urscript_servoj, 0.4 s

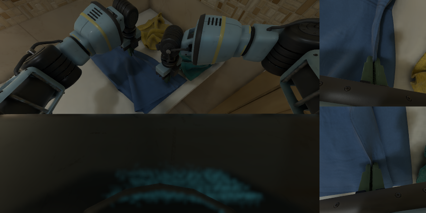R joints 113 17 -100 90 -95 78 -149, 504 -38 800, 0 1 -100, 69 -73 -1, 2. L joints 100 12 -69 55 54 -92 86, 673 158 814, 14 16 -98, 74 -67 0, 3. Torso joints 381. Base. Head 0 69. Camera 180 0 1257, 36 0 -93, 0 -100 0
servoj([1.9734, 0.2957, -1.7462, 1.5719, -1.6653, 1.3593, -2.6050]) # right
rq_move(250) # right
servoj([1.7525, 0.2132, -1.2127, 0.9521, 0.9344, -1.6017, 1.5037]) # left
rq_move(249) # left
set_torso([0.381])
set_base([0.000, 0.000, 0.0000])
set_head([-0.0009, 1.1985])

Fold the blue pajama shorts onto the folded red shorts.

servoj([2.0015, 0.3330, -1.6996, 1.5800, -1.5967, 1.3901, -2.6494]) # right
rq_move(253) # right
servoj([1.7891, 0.1872, -1.2177, 0.9412, 0.9217, -1.6544, 1.5134]) # left
rq_move(250) # left
set_head([-0.0014, 1.1971])
